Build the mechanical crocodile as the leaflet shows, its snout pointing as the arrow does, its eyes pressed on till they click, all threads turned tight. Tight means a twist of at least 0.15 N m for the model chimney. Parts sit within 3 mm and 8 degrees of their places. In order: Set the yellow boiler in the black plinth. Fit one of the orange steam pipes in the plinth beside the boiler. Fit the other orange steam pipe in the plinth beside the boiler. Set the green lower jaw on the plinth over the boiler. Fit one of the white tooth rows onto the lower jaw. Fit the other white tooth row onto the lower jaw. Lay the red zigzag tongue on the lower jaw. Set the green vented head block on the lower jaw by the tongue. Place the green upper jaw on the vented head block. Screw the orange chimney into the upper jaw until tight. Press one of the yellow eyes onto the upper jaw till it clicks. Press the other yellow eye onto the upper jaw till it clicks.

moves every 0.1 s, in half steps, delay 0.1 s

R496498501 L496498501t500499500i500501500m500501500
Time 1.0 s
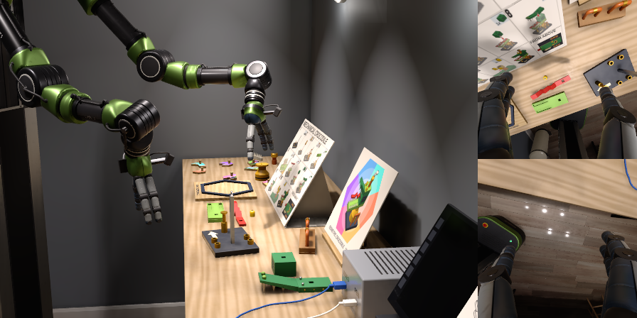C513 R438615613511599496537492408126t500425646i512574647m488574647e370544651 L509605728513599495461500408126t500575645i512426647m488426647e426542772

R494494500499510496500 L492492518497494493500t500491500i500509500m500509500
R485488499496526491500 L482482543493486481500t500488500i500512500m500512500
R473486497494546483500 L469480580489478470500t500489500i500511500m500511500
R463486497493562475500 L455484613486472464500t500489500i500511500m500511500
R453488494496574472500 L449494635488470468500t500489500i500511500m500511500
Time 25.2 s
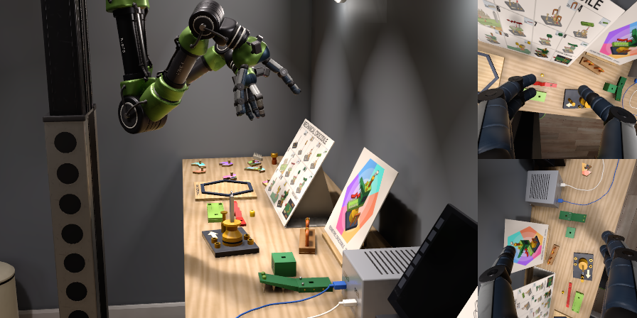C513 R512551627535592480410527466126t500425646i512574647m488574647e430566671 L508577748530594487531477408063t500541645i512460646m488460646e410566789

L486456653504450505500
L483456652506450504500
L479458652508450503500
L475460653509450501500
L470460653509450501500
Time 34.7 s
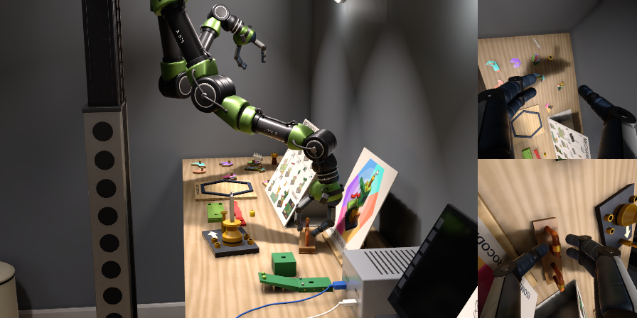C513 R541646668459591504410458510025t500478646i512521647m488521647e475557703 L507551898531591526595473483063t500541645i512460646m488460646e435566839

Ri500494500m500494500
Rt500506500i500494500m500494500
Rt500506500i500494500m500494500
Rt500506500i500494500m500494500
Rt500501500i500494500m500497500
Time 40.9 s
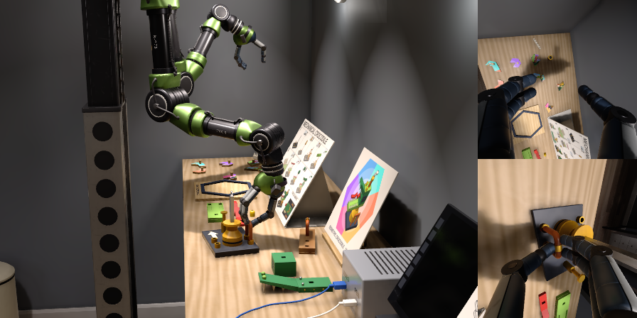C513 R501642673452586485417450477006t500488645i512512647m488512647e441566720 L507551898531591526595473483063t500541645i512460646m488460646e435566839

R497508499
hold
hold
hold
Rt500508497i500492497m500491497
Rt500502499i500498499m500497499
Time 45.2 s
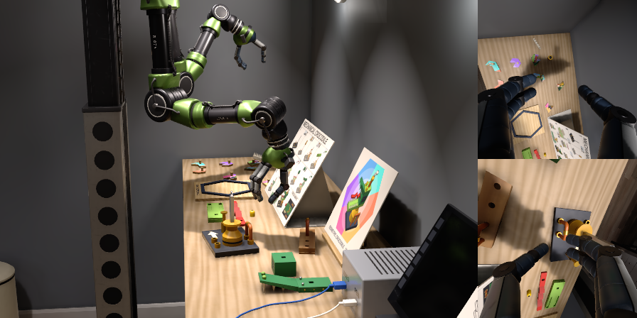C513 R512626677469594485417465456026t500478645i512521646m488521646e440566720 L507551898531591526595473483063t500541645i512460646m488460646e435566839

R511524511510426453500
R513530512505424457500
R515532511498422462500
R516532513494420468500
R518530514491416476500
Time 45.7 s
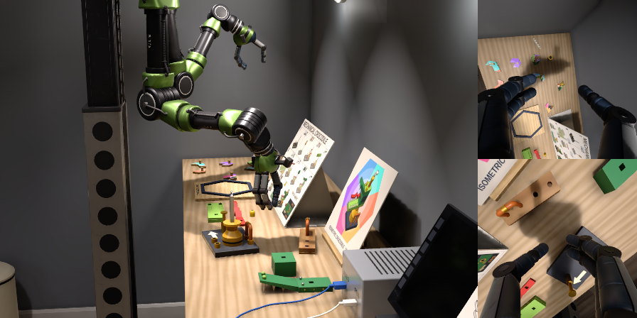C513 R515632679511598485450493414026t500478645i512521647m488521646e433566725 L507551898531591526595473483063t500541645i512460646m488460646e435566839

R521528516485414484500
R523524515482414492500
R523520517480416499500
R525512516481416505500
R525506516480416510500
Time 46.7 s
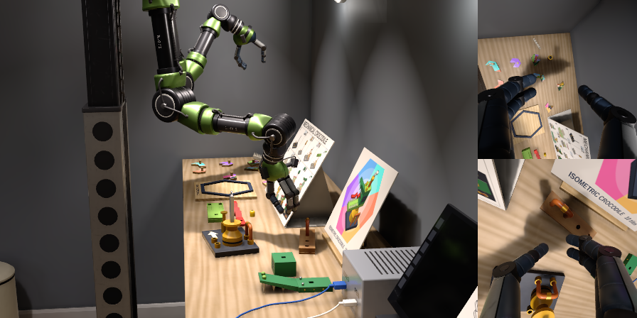C513 R526638685527596490559475423026t500478645i512521647m488521646e446566717 L507551898531591526595473483063t500541645i512460646m488460646e435566839

R527478515481416494500
R529480515480418486500
R528484513480424482500
R527498509484442485500
R524508508489462489500
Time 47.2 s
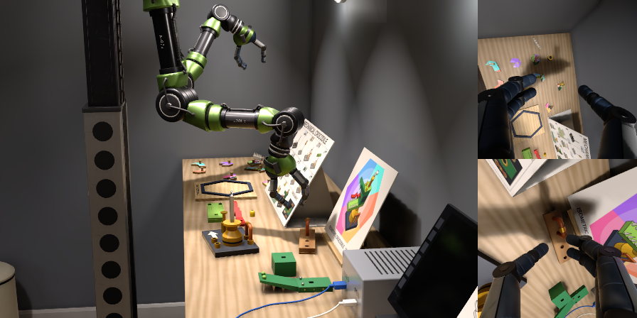C513 R533634688538592495590462478026t500478645i512521647m488521646e448566717 L507551898531591526595473483063t500541645i512460646m488460646e435566839

R517510504493482494500
hold
R502502499
hold
hold
R506516498
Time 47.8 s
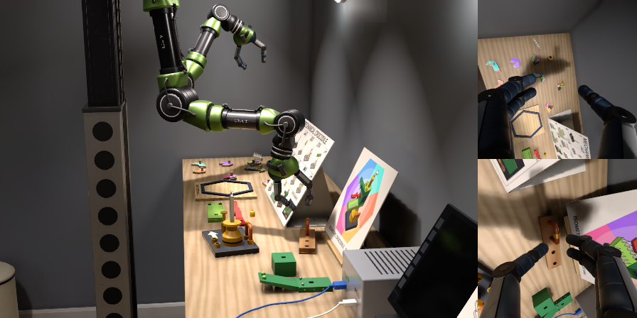C513 R536635689541591496590458491026t500478645i512521647m488521646e448566717 L507551898531591526595473483063t500541645i512460646m488460646e435566839

R514534497501500497500
R520548497
R523552498
R519544499
R515534499
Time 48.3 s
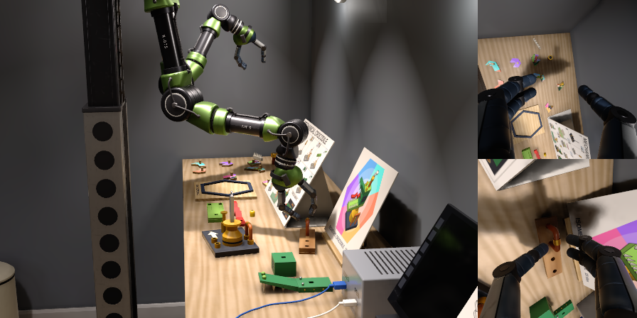C513 R540643689542591497590458491026t500478645i512521647m488521646e452565716 L507551898531591526595473483063t500541645i512460646m488460646e435566839

R506520500
hold
hold
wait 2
Rt500505500i500495500m500496500
hold
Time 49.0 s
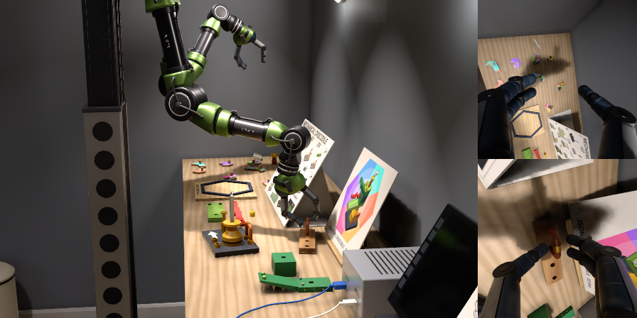C513 R541646689542590496590457491026t500478645i512521647m488521646e455565715 L507551898531591526595473483063t500541645i512460646m488460646e435566839

Ri500495500
Rt500505500i500495500m500496500
Rt500505500i500495500m500496500
Rt500505500i500495500m500496500
Rt500505500i500495500m500496500
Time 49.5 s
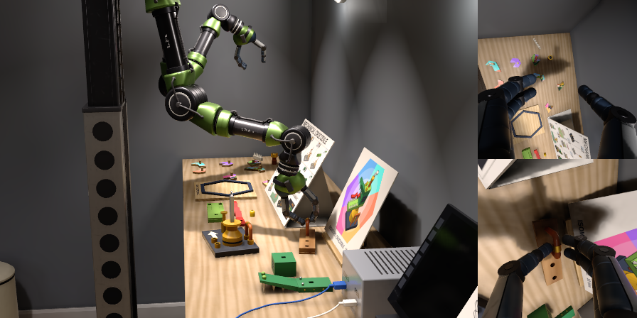C513 R541646689542590496590457491015t500484645i512515647m488517646e455565715 L507551898531591526595473483063t500541645i512460646m488460646e435566839

Rt500500501i500499500m500496500
Rt500499500m500496501
Rt500504498i500496498m500499499
Rt500510496i500492497m500496498
Rt500514494i500489496m500493496
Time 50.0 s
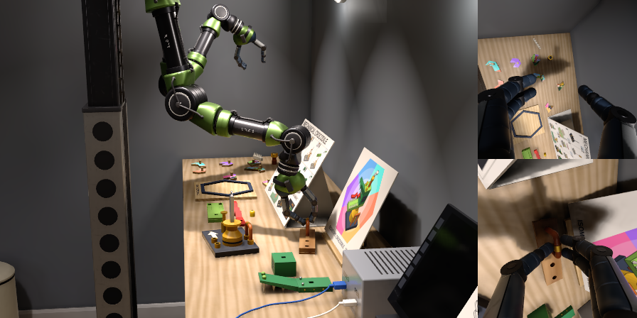C513 R541646689542590496590457491009t500486646i512512647m488512647e455565715 L507551898531591526595473483063t500541645i512460646m488460646e435566839

R499494498t500514494m500491496
R499486498i500489496
R497474499t500512495
R497460499
R498450501
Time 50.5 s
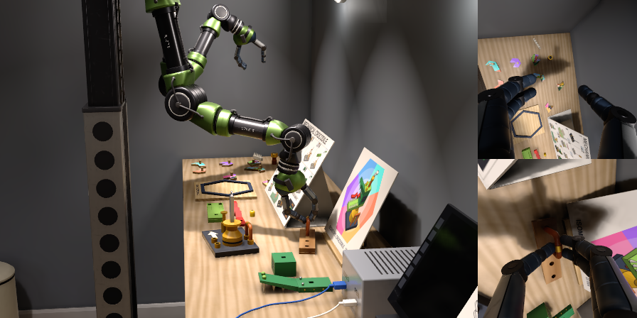C513 R542645689542590496590457491006t500489645i512512647m488513646e454565715 L507551898531591526595473483063t500541645i512460646m488460646e435566839

R498446501
R498456501
R497472499
hold
hold
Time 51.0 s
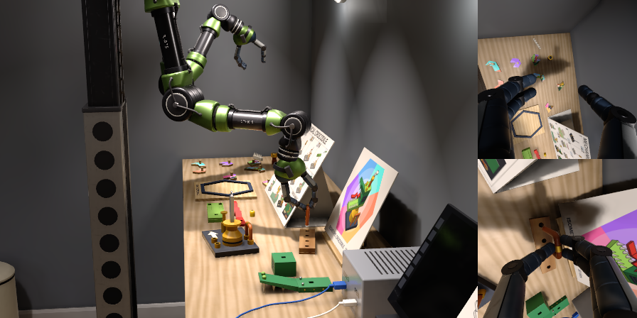C513 R541636689543590496590457491006t500489645i512512647m488513646e453565716 L507551898531591526595473483063t500541645i512460646m488460646e435566839

hold
hold
R498474490488488502500
R498448477474478504500
R497424463464468501500
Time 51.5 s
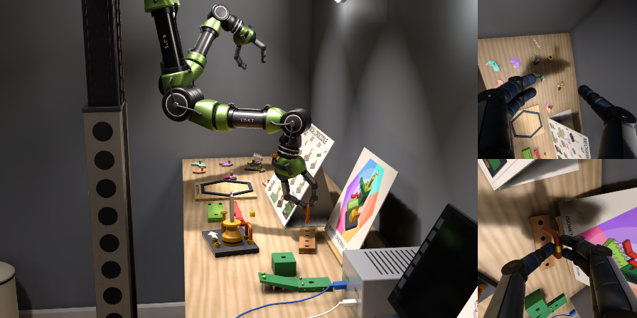C513 R541633688542591495591458495006t500489645i512512647m488513646e452565716 L507551898531591526595473483063t500541645i512460646m488460646e435566839

R497416452461466498500
R496422450463470493500
R495434453467476491500
R494448462475482490500
R496458467482488492500
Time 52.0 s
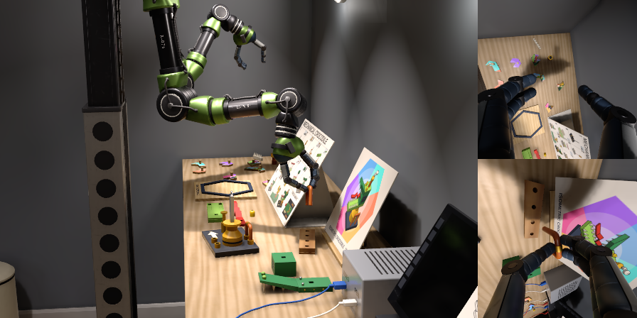C513 R541618678547586481587458525006t500489645i512512647m488513646e448566718 L507551898531591526595473483063t500541645i512460646m488460646e435566839

R497472480
hold
R499494496497500499500
hold
hold
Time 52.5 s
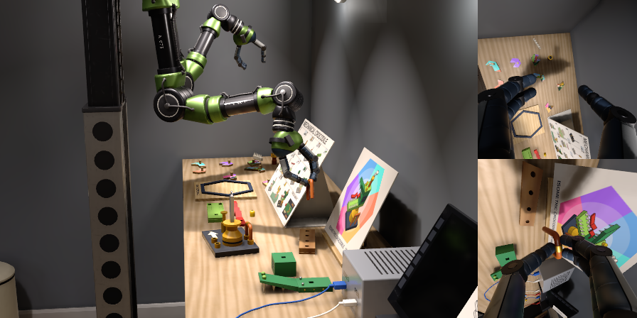C513 R541613675550584478585458531006t500489645i512512647m488513646e446566718 L507551898531591526595473483063t500541645i512460646m488460646e435566839

hold
B494503500
B484508500
B473514500
B463519500
B455523499
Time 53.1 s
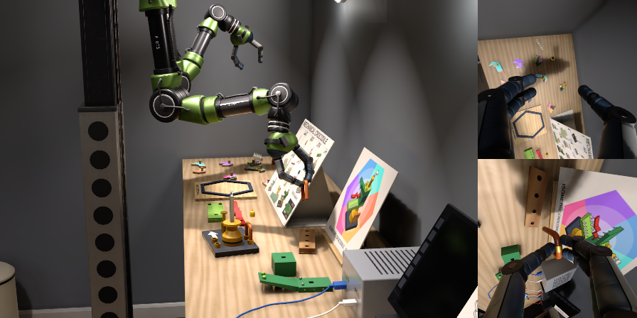C513 R535614677549584478585458530006t500489645i512512647m488513646e439566721 L502551900530591527595473483063t500541645i512460646m488460646e428566842

B449526499
B445528499
B443528500
B445528500
B449526499
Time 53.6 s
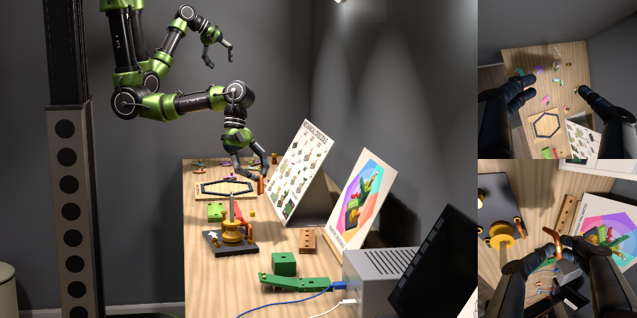C513 R504613689550584478585457530006t500489645i512512647m488513646e409566732 L471551912531591526595473483063t500541645i512460646m488460646e398566853

B454523499
B461520500
B470516500
B480510500
hold
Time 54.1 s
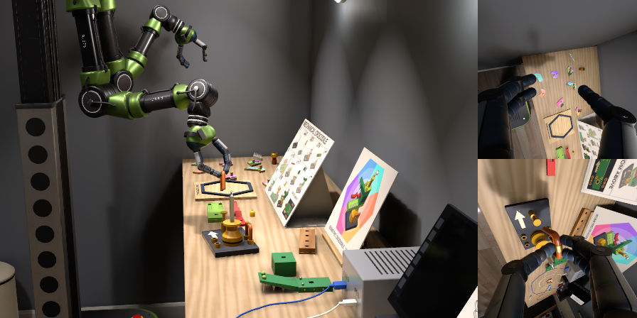C513 R479613698550584477585457530006t500489645i512512647m488513646e385566742 L446551922531591526595472483063t500541645i512460646m488460646e374566863

hold
R509506495
hold
hold
hold
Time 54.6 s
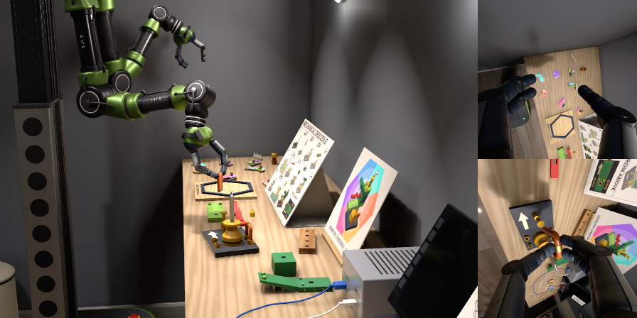C513 R478614698549584478585458530006t500489645i512512647m488513646e383566743 L445551922531591526595473483063t500541645i512460646m488460646e372566864

hold
hold
hold
hold
R491502471510498509500
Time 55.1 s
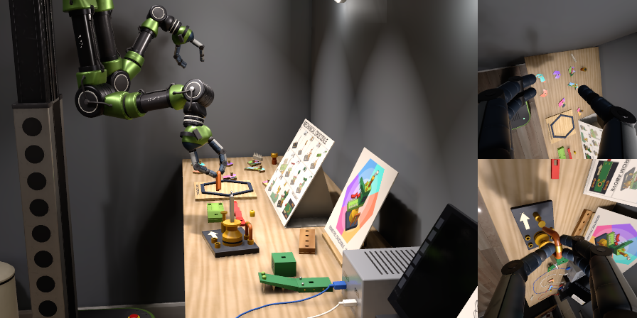C513 R477613699550584478585458530006t500489645i512512647m488513646e383566743 L444551922531591526595473483063t500541645i512460646m488460646e372566864

R482504443517496517500
R474518409519496521500
R471538391516498520500
R474558381518496513500
R479568384522494502500
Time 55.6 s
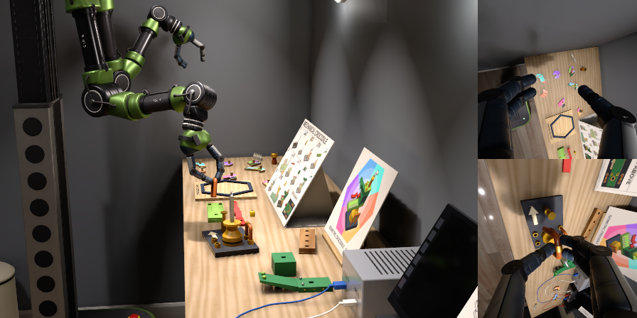C513 R475616689543589486588462529006t500489645i512512647m488513646e390565738 L445551922531591526595473483063t500541645i512460646m488460646e372566864

R490572401529492493500
R498570422534492489500
R507562446530494489500
R514552465524496491500
R519542482515498494500
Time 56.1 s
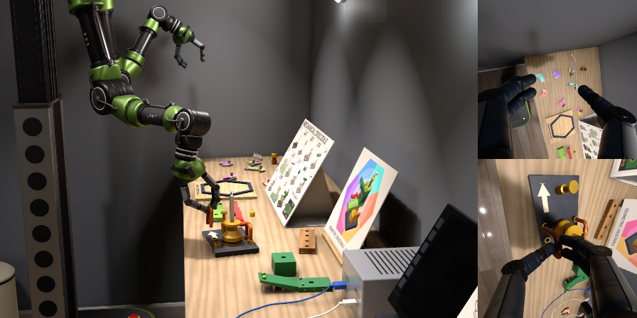C513 R472631668544589508586455525006t500489645i512512647m488513646e399561725 L445551922531591526595473483063t500541645i512460646m488460646e372566864

R519534495
R513522501t500511496m500490496
hold
hold
hold
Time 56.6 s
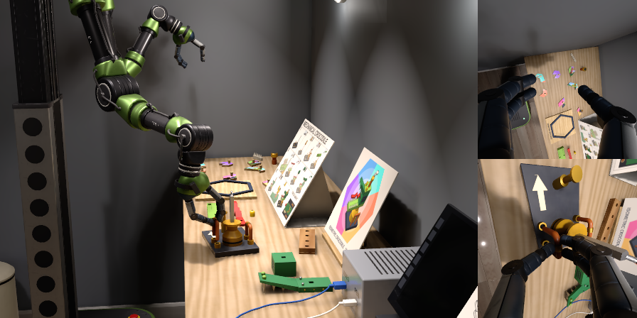C513 R476638666546587514585452522006t500489645i512512647m488513646e404558719 L445551922531591526595473483063t500541645i512460646m488460646e372566864

hold
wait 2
R498502501
R496506501503500501500
R496510501
R496510501
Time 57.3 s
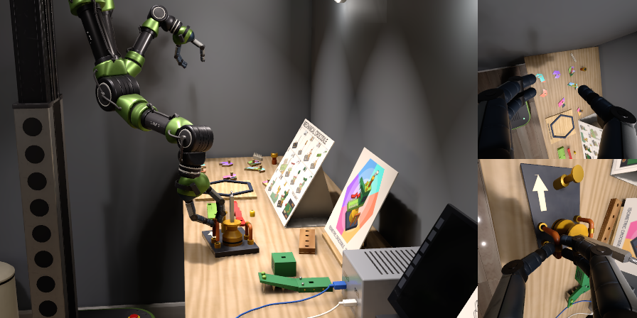C513 R476639666546588514585452522006t500489645i512512647m488512646e404558718 L445551922531591526595473483063t500541645i512460646m488460646e372566864

R496510501
R496512501
R498512501
R498512501
R498512501
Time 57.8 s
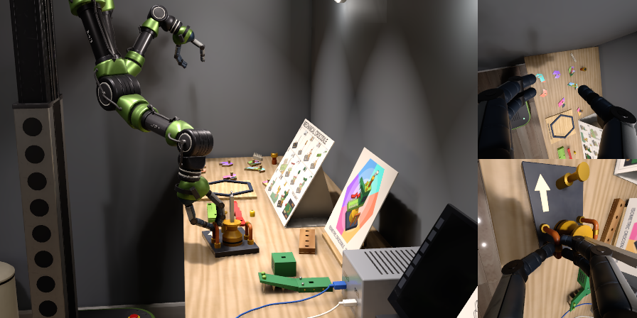C513 R476642666546588515585452522006t500489645i512512647m488512646e405557718 L445551922531591526595473483063t500541645i512460646m488460646e372566864

R498510501
R498506501
hold
R498500501
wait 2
Rt500508497i500492497m500492497
Rt500503499i500497499m500497499
Rt500499500i500501500m500501500
Rt500498500i500502500m500502500
Rt500497500i500503500m500503500
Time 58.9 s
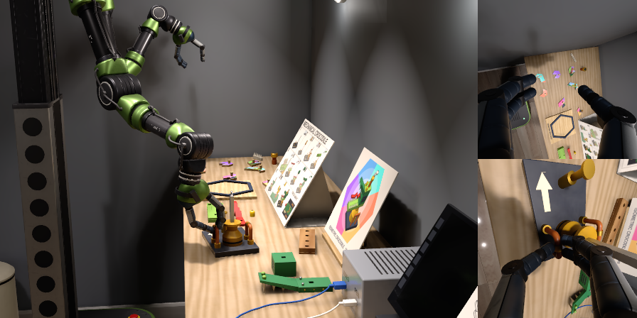C513 R476644666546588515585452522009t500487646i512513647m488514646e406557717 L445551922531591526595473483063t500541645i512460646m488460646e372566864

Rt500496500i500504500m500504500
Rt500496500
Rt500496500m500501500
hold
hold
hold
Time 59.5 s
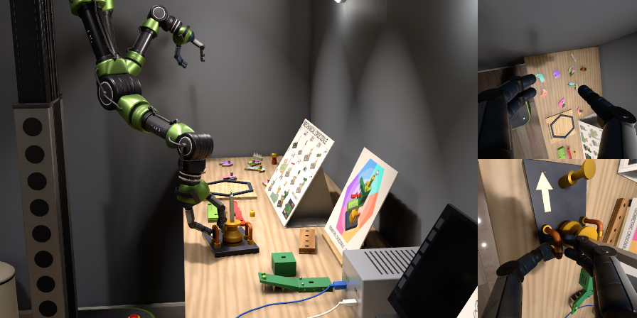C513 R476644666546588515585452522019t500481646i512517647m488517646e406557717 L445551922531591526595473483063t500541645i512460646m488460646e372566864

hold
Ri500500499
R496500500
R493496498
R484480498
R474458495
R464438490
R458424486
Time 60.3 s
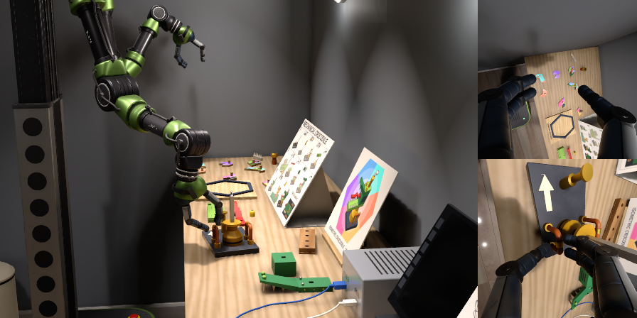C513 R473640666546588515585452522019t500481646i512517646m488517646e404558718 L445551922531591526595473483063t500541645i512460646m488460646e372566864

R459428488
R467440491
R479462495
hold
hold
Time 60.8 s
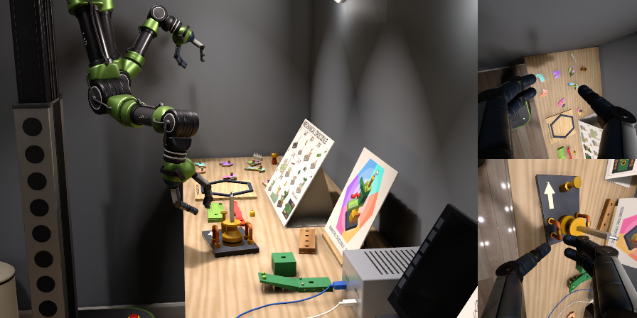C513 R467628663546588515585452522019t500481646i512517646m488517646e398561722 L444551922531591526595473483063t500541645i512460646m488460646e372566864

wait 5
R498498501
hold
hold
R498474505500508500500t500491500i500509500m500509500
R499452513501518502500t500483500i500517500m500517500
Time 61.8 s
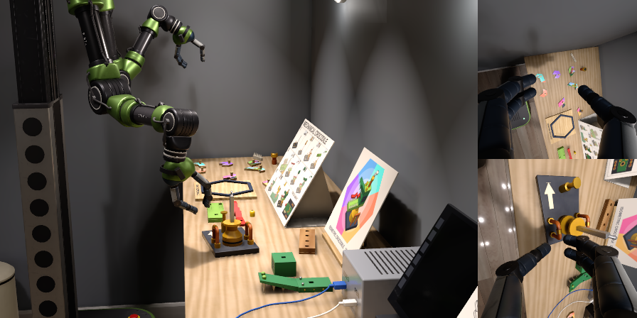C513 R467628663546588515585452522019t500481646i512517646m488517646e397561722 L445551922531591526595473483063t500541645i512460646m488460646e372566864

R500446528500540504500t500476500i500524500m500525500
R501456542500562504500t500480500i500521500m500521500
R501478553500578500500
R501496559500584494500
R501514564502584484500
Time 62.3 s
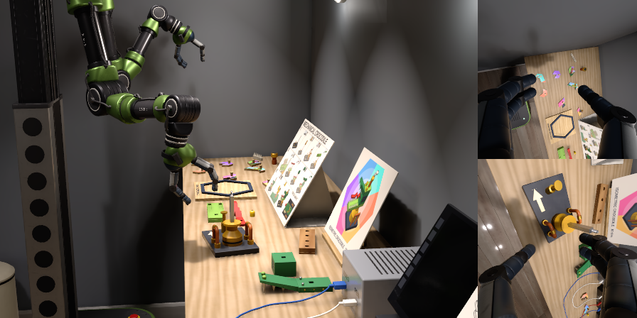C513 R467619669547588500588453495069t500456646i512542647m488542647e394563727 L445551922531591526595473483063t500541645i512460646m488460646e372566864

R500524566506584476500
R498532569512580470500
R498534569518578463500
R500536568527574460500
R500538568535570457500
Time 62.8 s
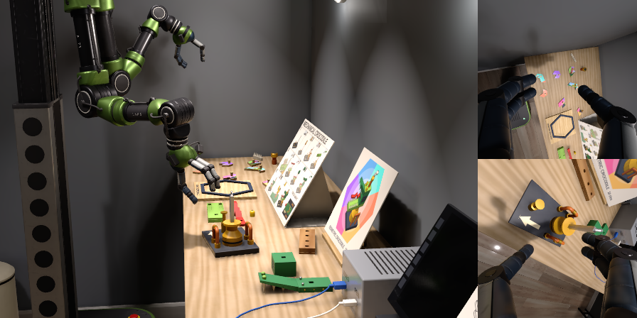C513 R468624682553581474562443446073t500454646i512545646m488544646e382566740 L445551922531591526595473483063t500541645i512460646m488460646e372566864

R502536568541566456500
R502534568546562459500
R501532566554560462500
R501530566560558466500
R501526564563556474500
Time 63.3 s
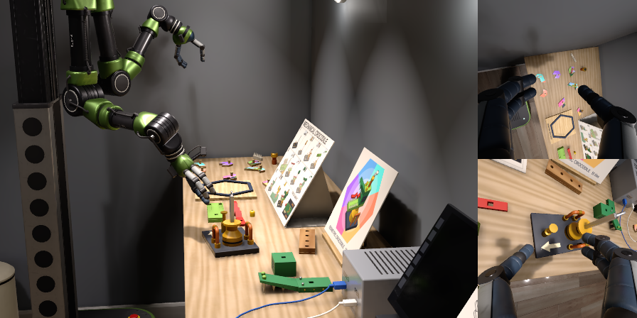C513 R470631695560573468516450415073t500454646i512545646m488544646e370566749 L445551922531591526595473483063t500541645i512460646m488460646e372566864

R503524563566554481500
R504518561568554487500
R504516561569554495500
R504512561567556502500
R506510560564558512500
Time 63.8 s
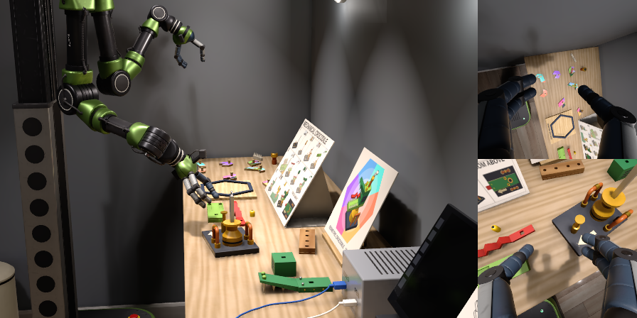C513 R471636710560577478468498405073t500454646i512545646m488544646e365565752 L445551922531591526595473483063t500541645i512460646m488460646e372566864

R506508560561560520500
R506506560555560526500
R505506558549562533500
R505506558544564537500
R509504557537568541500
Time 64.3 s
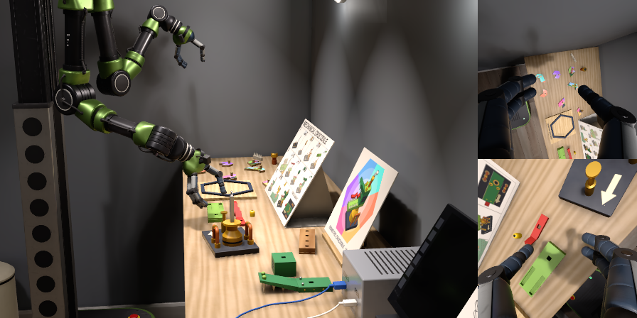C513 R472639721544589490434525430073t500454646i512545646m488544646e363565751 L445551922531591526595473483063t500541645i512460646m488460646e372566864

R508504555530568544500
R509508552521568543500
R508514548514564542500
R509520540508550531500
R506526528503530520500
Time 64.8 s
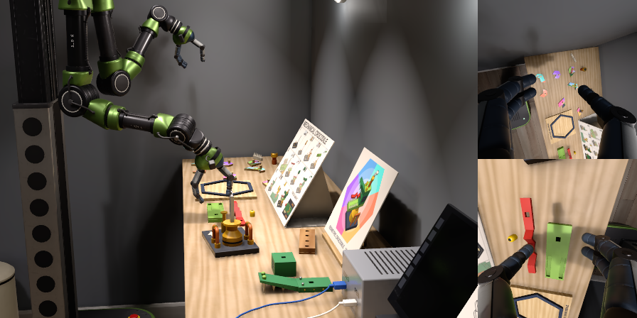C513 R473641734509600499403509478073t500454646i512545646m488544646e369566747 L445551922531591526595473483063t500541645i512460646m488460646e372566864

R500522517502514510500
R498512507
hold
hold
hold
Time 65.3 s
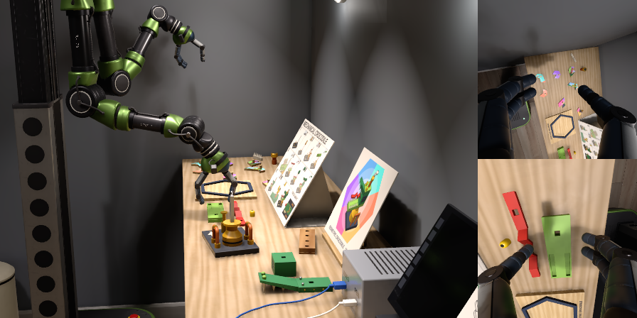C513 R474645738500600500400500491073t500454646i512545646m488544646e374566745 L445551922531591526595473483063t500541645i512460646m488460646e372566864

hold
hold
hold
R499500498
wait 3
R499518496
R498536494
R498552494
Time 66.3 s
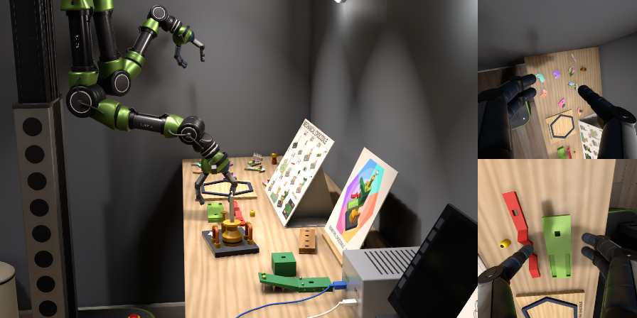C513 R474645737500600500400500491073t500454646i512545646m488544646e374566745 L445551922531591526595473483063t500541645i512460646m488460646e372566864

R499556496
R497550499
R497538499
R497522499
hold
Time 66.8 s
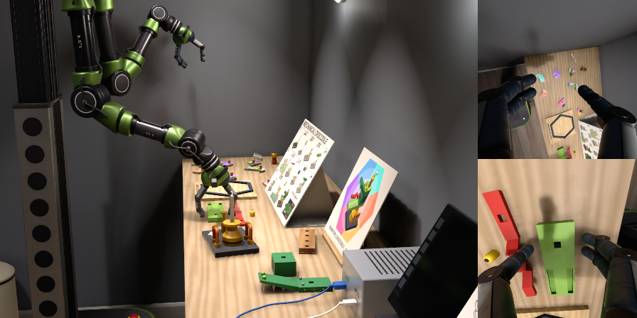C513 R474656737500600500400500491073t500454646i512545646m488544646e378566745 L445551922531591526595473483063t500541645i512460646m488460646e372566864

hold
hold
hold
Rt500508500i500491500m500491500
Rt500512500i500488500m500488500
Rt500512500i500488500m500488500
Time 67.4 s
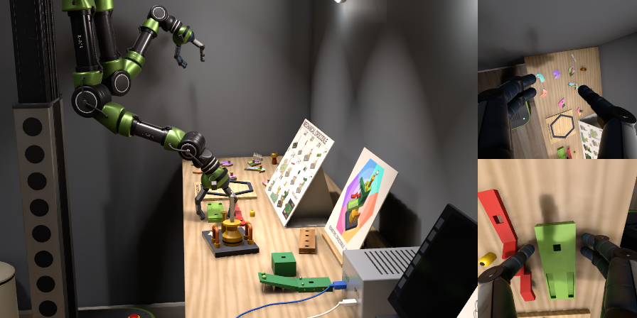C513 R474658737500600500400500491066t500458646i512541646m488541647e378566745 L445551922531591526595473483063t500541645i512460646m488460646e372566864

Rt500512500i500488500m500488500
Rt500512500i500488500m500488500
Rt500508498i500495499m500495499
Rt500516495i500489497m500489497
Rt500523492i500484495m500484495
R500488500t500522493
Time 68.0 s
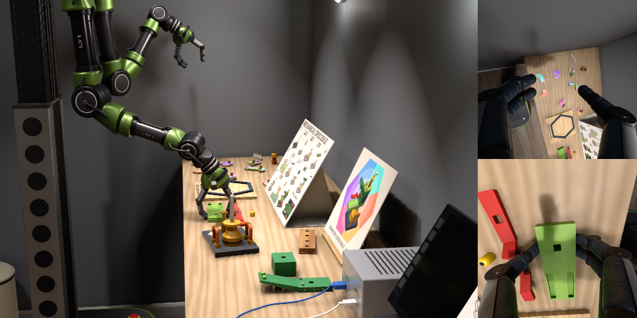C513 R474658737500600500400500491049t500466646i512533647m488533647e378566745 L445551922531591526595473483063t500541645i512460646m488460646e372566864

R499464498t500522494i500481496m500481496
R499444498
R497434499 L496498500
R498444501
R498466501
